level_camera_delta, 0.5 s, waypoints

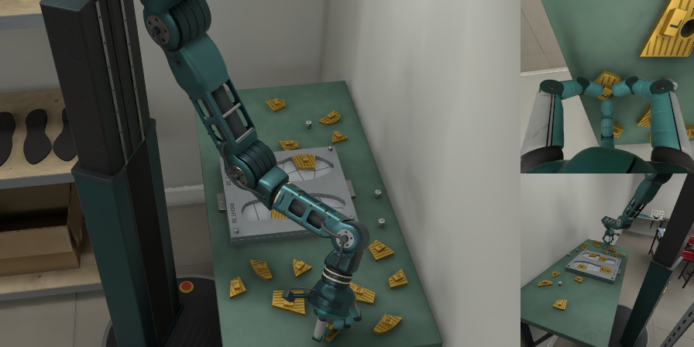R 149 1317 862, 0 100 0, 48 0 87, 16, tips 0 -16 136, 14 8 136, -14 8 136. Base. Camera 1339, 0 70 71, 100 0 0

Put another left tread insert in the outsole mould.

R495445568500471500485t500518486i476486477m525486476 B500500500
